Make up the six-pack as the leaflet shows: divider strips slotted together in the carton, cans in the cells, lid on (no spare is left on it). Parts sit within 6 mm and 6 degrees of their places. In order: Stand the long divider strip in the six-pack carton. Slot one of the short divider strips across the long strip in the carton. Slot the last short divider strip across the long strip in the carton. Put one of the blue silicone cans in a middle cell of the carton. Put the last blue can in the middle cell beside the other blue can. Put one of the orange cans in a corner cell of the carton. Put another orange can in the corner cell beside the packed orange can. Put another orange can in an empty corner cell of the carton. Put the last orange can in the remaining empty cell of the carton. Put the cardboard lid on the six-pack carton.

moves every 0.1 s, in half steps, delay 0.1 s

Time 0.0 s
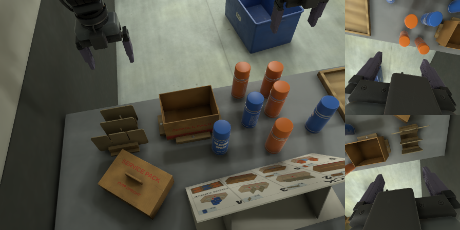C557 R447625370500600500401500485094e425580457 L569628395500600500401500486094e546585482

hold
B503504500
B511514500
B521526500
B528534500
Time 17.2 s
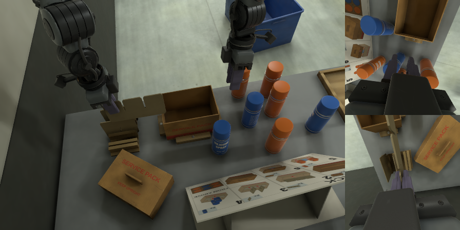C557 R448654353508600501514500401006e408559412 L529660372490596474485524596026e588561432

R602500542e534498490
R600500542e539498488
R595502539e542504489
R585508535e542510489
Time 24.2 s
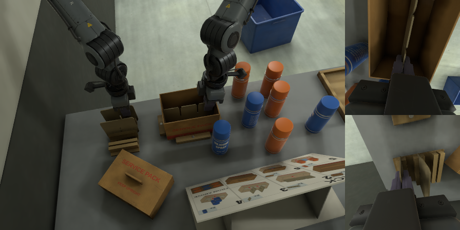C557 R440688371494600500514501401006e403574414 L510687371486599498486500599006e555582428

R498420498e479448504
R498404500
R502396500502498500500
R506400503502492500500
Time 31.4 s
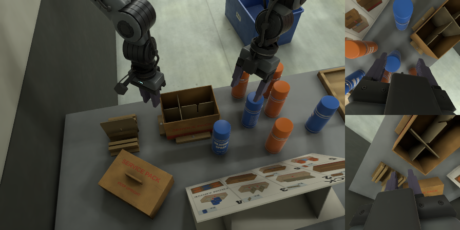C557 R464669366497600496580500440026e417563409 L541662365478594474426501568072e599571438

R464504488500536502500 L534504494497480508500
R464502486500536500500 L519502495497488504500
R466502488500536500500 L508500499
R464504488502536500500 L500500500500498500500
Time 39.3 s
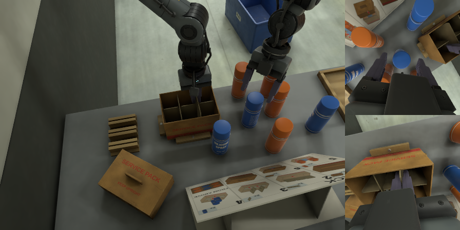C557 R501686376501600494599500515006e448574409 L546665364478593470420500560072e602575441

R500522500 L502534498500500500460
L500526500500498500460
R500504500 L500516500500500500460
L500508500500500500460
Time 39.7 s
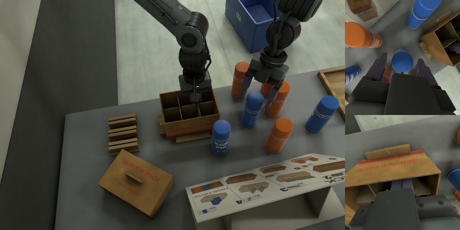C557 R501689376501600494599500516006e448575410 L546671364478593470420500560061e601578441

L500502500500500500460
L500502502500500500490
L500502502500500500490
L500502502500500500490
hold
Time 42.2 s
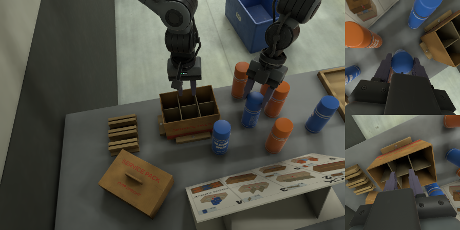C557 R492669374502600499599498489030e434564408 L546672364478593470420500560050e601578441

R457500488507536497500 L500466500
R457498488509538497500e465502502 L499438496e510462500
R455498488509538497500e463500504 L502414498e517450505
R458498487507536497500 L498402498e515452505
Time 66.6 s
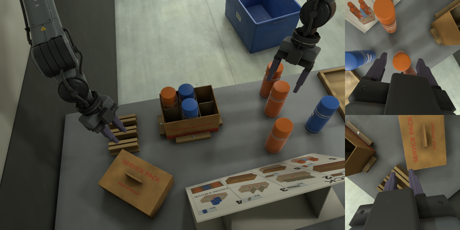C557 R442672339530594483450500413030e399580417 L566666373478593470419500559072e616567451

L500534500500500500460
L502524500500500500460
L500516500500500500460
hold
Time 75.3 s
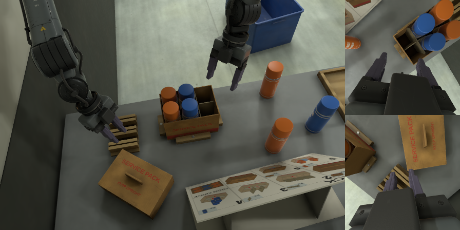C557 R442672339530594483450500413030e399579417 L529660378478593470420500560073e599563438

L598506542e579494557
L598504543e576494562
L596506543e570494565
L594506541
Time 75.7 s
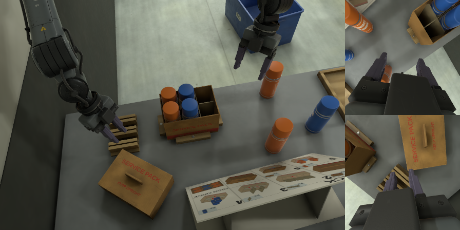C557 R442672339530594483450500413030e399580417 L551662388478593470420500560073e617562451

L589506538500498500500
L570504530
L547502520
L523502508
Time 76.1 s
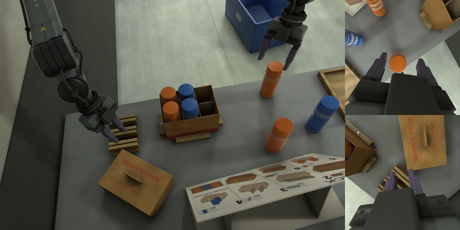C557 R442672339530594483450500413030e399580417 L566662394478593470419500559073e627562464

L508500503
hold
L500500500
hold
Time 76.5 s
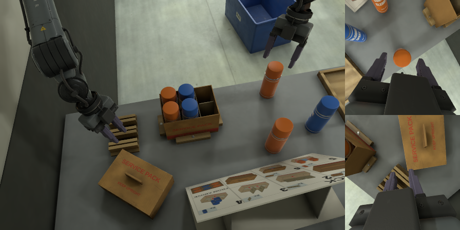C557 R442672339530594483450500413030e399580417 L567662395478593470419500559073e627562465

hold
hold
L500502500
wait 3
L500516500
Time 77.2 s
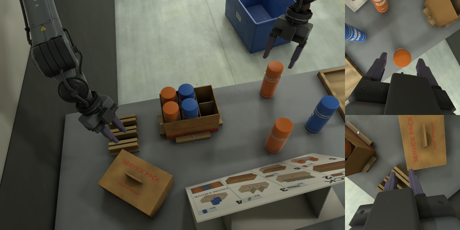C557 R442672339530594483450500413030e399580417 L567663395478593470419500559073e627563464

L498532502500502500500e495508491
L498536502
L500530500500500500460
L502524500500500500460
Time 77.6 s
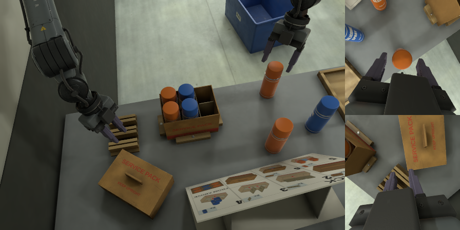C557 R442672339530594483450500413030e399580417 L567669395478593470420500560073e626565462

L500516500500500500460
L500508500
L500502500500500500460
L500500500500500500490
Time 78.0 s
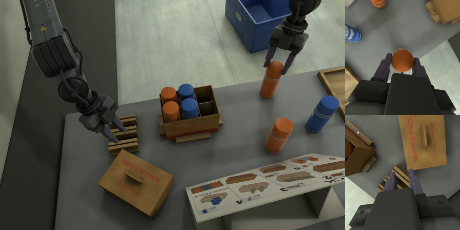C557 R442672339530594483450500413030e399580417 L567672395477593470420500560051e625566462

L500500500500500500490
L500500500500500500490
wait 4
L500476500
L500450500
L500424498
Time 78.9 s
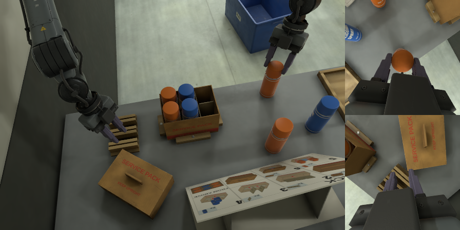C557 R442672339530594483450500413030e399580417 L567668395477593470420500560051e626564463

L500406500e509454518
L496398497e504448513
L487400492
L465412478
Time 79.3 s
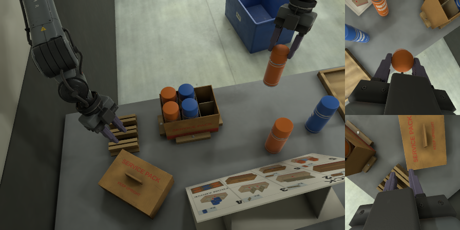C557 R442672339530594483450500413030e399580417 L566645395478593470420500560051e628554467

L443432468
L424458456
L415480451e438484426
L411492450e432486427
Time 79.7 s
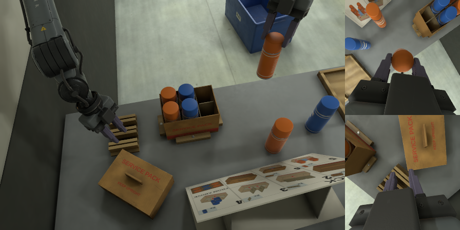C557 R442672339530594483450500413030e399580417 L553636387478593471420500560051e618549454

L411496450498500500500e425492430
L411498450e424500436
L411496450e421502442
L411496450e418502447
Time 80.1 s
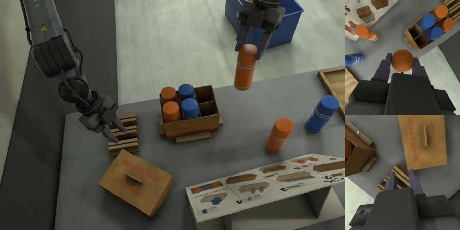C557 R442672339530594483450500413030e399580417 L531635375478593470420500560051e601548440

L413498452e415504453
L419504453e416508459
L430510459e428512469
L459524477
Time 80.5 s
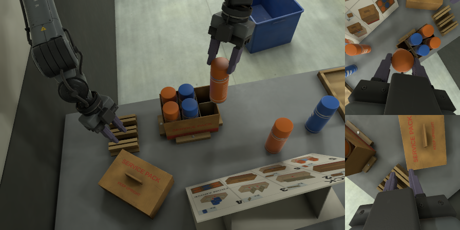C557 R442672339530594483450500413030e399580417 L514636366478593470420500560051e582550431

L487532492
L500522500
hold
hold
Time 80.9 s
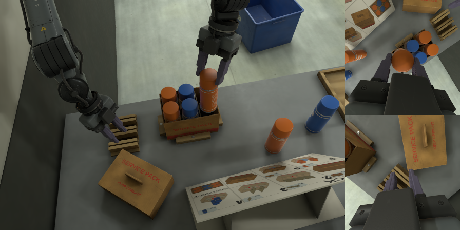C557 R442672339530594483450500413030e399580417 L510641364478593470420500560051e580553430

hold
L502500498
hold
L500506500500498500500
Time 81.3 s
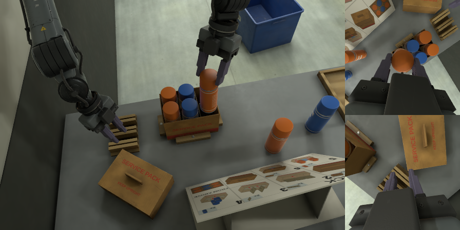C557 R442672339530594483450500413030e399580417 L511641364478593470420500560051e580553430

L500516500
L500524498
L500528498
L500536500
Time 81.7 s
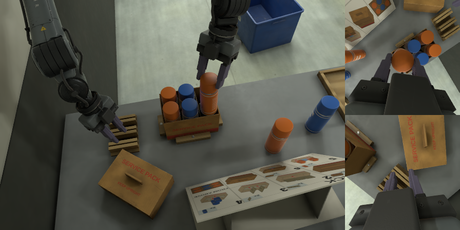C557 R442672339530594483450500413030e399580417 L511647363478593470419500559051e580556429

L500548500
L500560500e490534496
L500570500e487534496
L502572500
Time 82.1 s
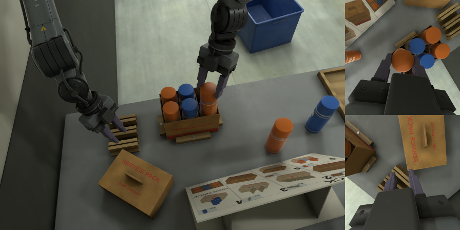C557 R442672339530594483450500413030e399580417 L511659363478593470419500559051e577564428

L502562500
L500546500
L500530500
L500518500
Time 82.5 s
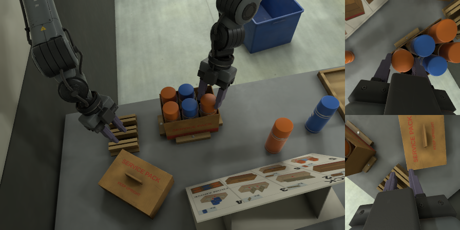C557 R442672339530594483450500413030e399580417 L511670364478593470419500559051e575571428

hold
hold
hold
L502504500500500500510
hold
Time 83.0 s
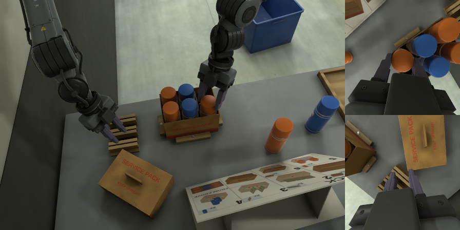C557 R442672339530594483450500413030e399580417 L511671363478593470419500559051e575571428

hold
hold
hold
hold
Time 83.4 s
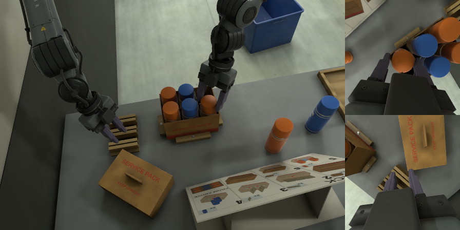C557 R442672339530594483450500413030e399580417 L511671363478593470419500559061e575572428

L498494500
L498474500
L504454499500500500512
L526446490e520460501
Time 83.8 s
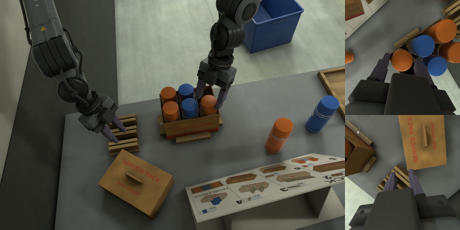C557 R442672339530594483450500413030e399580417 L511666363478593470419500559073e577569428

L548448480
L571470468
L588496463
L594510460
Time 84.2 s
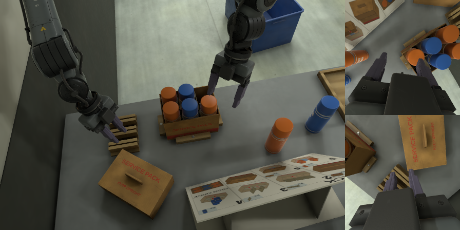C557 R442672339530594483450500413030e399580417 L526659357478593470419500559073e584564430

L595510458e521506508
L593508457e513502506
L592506459e511508504
L592510461e504512503
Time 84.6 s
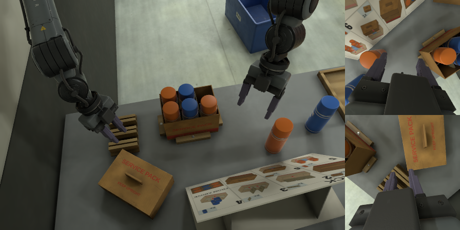C557 R442672339530594483450500413030e399580417 L547661347478593470420500559073e588565432

L585508464
L564504471
L544504481
L522502490
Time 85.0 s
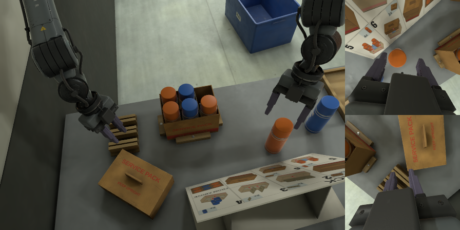C557 R442672339530594483450500413030e399580417 L562663341478593470419500559073e586568432

hold
hold
L500500500
L502502500
L502516500
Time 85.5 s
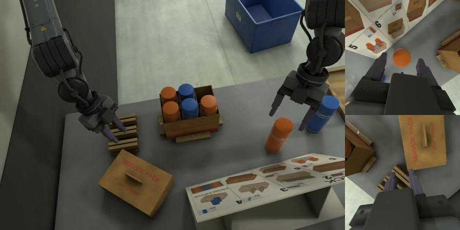C557 R442672339530594483450500413030e399580417 L562663340478593470419500559073e586569431

L500532500500502500500
L498536502
L498530500498500500460
L502524500498500500460
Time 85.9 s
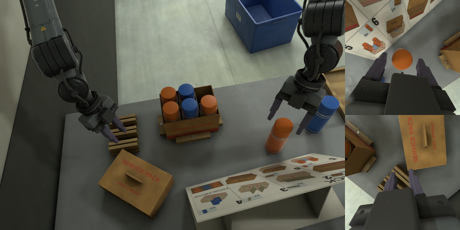C557 R442672339530594483450500413030e399580417 L562670340478593470420500560073e584574431

L502516500500500500460
hold
L498502500500500500460
L500500500500500500490
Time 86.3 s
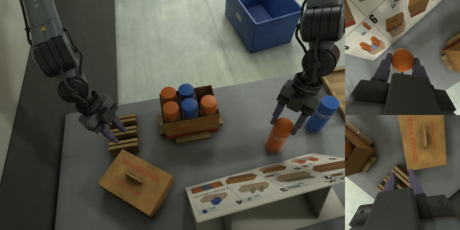C557 R442672339530594483450500413030e399580417 L562672341478593470420500560051e583575431

L500500500500500500490
L500500500500500500490
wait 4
L500476500
L500448500
L503418496
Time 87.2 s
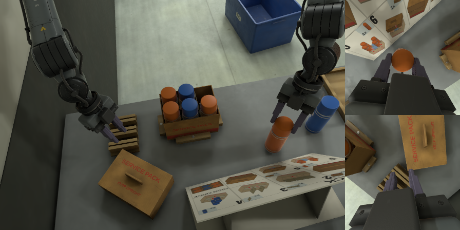C557 R442672339530594483450500413030e399580417 L562667341478593470420500560051e585571431

L498402498e525434506
L493394503e527428509
L486398510e526434513
L468410523e524438516
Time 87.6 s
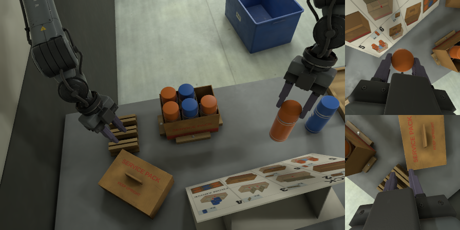C557 R442672339530594483450500413030e399579417 L560642342478593470420500560051e591557434

L447426535e523446518
L431450549e518460515
L419468555e514474513
L415480558e507482507
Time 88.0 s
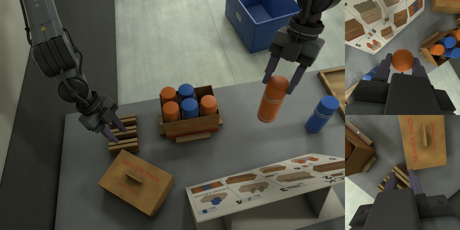C557 R442672339530594483450500413030e399580417 L547633352478593470420501560051e595548437

L415482558e501484504
L415484556e492488499
L415484558e487488496
L414484560e479488492
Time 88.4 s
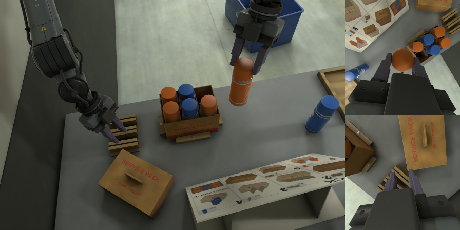C557 R442672339530594483450500413030e399579417 L528629365478593470420501560051e594544437

L417486557e475486492
L422494553e471492489
L431504547e470500487
L458532529e478518486
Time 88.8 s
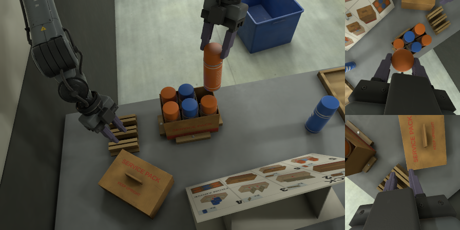C557 R442672339530594483450500413030e399580417 L509629378478593470420501560051e587543434

L486556510e488530488
L498560502e495532491
L500546500500500502500e497528493
L500524500e500514498
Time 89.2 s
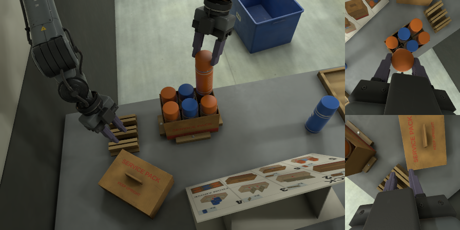C557 R442672339530594483450500413030e399579417 L508640378477593470420500560051e585549432

hold
hold
hold
L502510498
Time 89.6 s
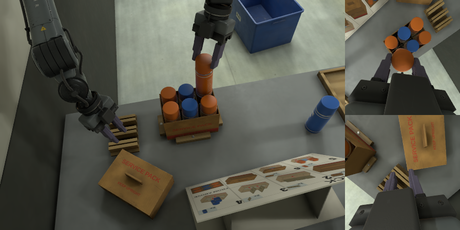C557 R442672339530594483450500413030e399580417 L508641378477593470420500560051e585550432

L504522499500498500500
L502528500
L500532500
L500544500
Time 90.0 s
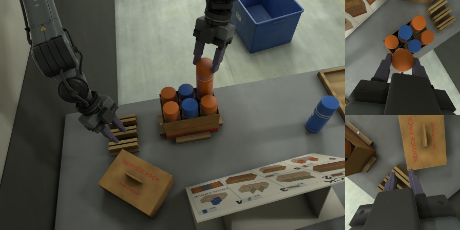C557 R442672339530594483450500413030e399580417 L509648378478593470419500559051e585554431

L500554500
L500566500e491538494
L500574500e487538494
L500568500
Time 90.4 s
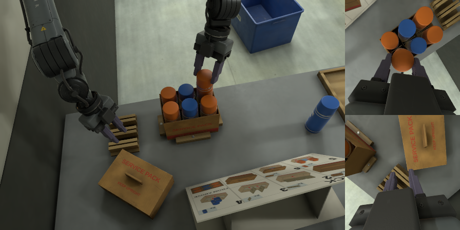C557 R442672339530594483450500413030e399580417 L509661378478593470419500559051e583562430

L500554500
L500538500
L502524500
L500510500
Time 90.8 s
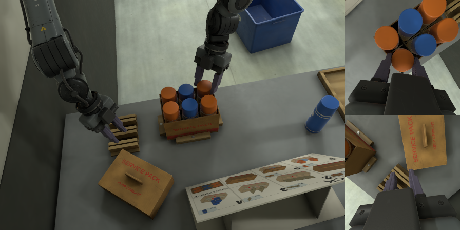C557 R442672339530594483450500413030e399580417 L509671378478593470419500559051e581569430

hold
hold
R516500503 L502502500500500500510
R533500506 L502498500
R543500508 L500480500
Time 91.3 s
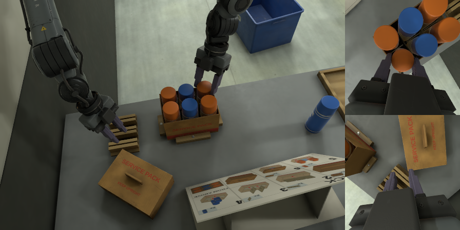C557 R444672339530594483450500413030e400580417 L509671378478593469419500559051e581569430

R542500505 L500456500e508470501
R542498505 L506434499e514454502
R544500506 L514426500e523452508
R537502509 L517440505e525462510
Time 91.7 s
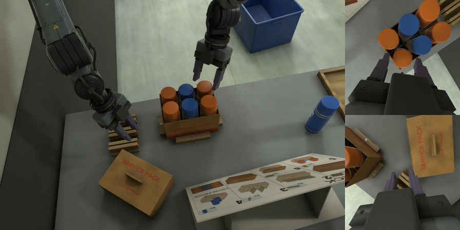C557 R454672341530594483450500413030e404581415 L510660378478592469419500559061e585560431

R532498504 L516458503
R518500501 L508480501
L502494500
hold
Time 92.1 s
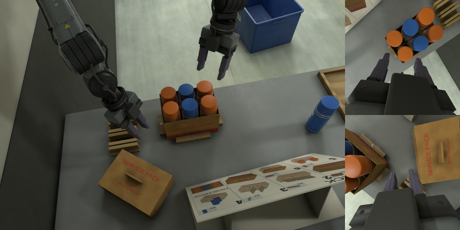C557 R460672342530594483450500413030e405581415 L513652379478593469419500559061e588557432

hold
hold
R496500501 B500500501
R491500503 B500500503
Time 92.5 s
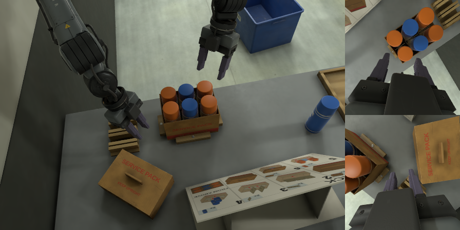C557 R459672342530594483450500413030e405581415 L513653379478593470419500559061e588557432

R487500504500502500500 B500500505
R483500503500504500500 B500500507
R479500504500504500500 B500500509
R473500505500504500500 B500500512
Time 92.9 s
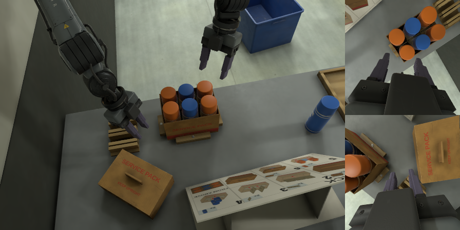C557 R459672342530594483450500413030e404581414 L515653379478593469418500557061e589557434

R468500507500506500500 B500500513
R464500508500506500500 B500500515
R460500509500506500500 B500500516
R458500509500508500500 B500500518
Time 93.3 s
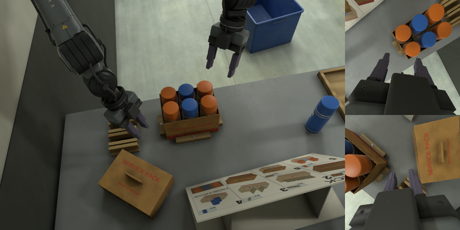C557 R459672342530594483450500413030e401581413 L521653380480593468416500554061e593557439

R456500509500508500500 B500500519
R452500510500508500500 B500500520
R447500511500508500500 B500500521
R447500513500508500500e458488519 B500500522
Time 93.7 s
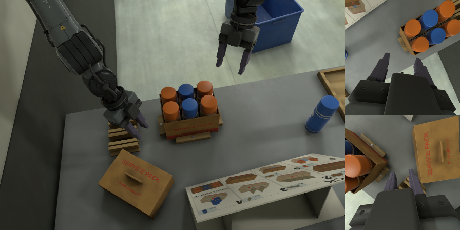C557 R459672342530594483450500413030e399581411 L530653382482593467412500548061e597557445

R447500513500510500500 B500500523
R445500511500510500500 B500500523
R445502513500508500500 B500500523
R445500513500508500500 B500500523
